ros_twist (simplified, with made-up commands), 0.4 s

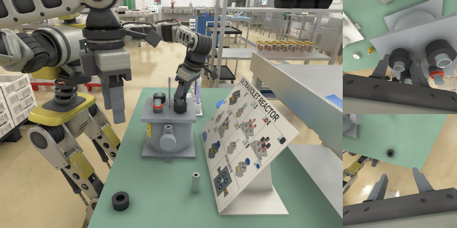R 420 -380 331, 0 0 -100, 71 -71 0, 58. L 446 49 198, -33 9 -94, -26 -97 0, 47. Base. Camera 641 -725 523, -26 85 -45, 96 29 1

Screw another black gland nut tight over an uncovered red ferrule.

right_twist: {linear: {x: 0.000, y: 0.000, z: 0.000}, angular: {x: 0.00, y: 0.00, z: 0.00}}
right_gripper: {position: 0.058}
left_twist: {linear: {x: 0.000, y: -0.001, z: 0.002}, angular: {x: 0.01, y: 0.01, z: -0.49}}
left_gripper: {position: 0.037}
cmd_vel: {linear: {x: 0.000, y: 0.000}, angular: {z: 0.000}}
